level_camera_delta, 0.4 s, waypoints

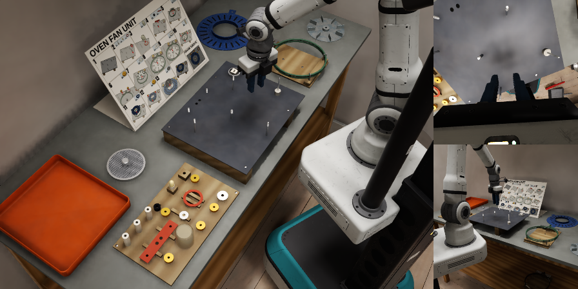R 118 979 989, 0 100 1, 80 -1 60, 27. Base. Camera 1170, 0 79 61, 100 0 0

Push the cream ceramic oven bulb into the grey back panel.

R396534391500483500500 B500500500
